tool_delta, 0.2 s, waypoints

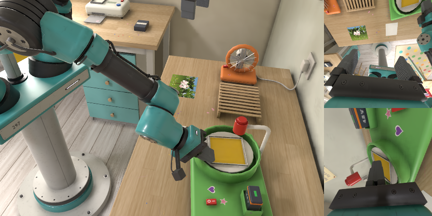R 141 598 477, 83 56 -5, -56 83 3, 0. L 100 287 764, 0 100 0, -49 0 -87, 94. Camera 706, 1 66 75, 100 -1 0

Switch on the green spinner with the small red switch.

R545501507503500500500 L500500500
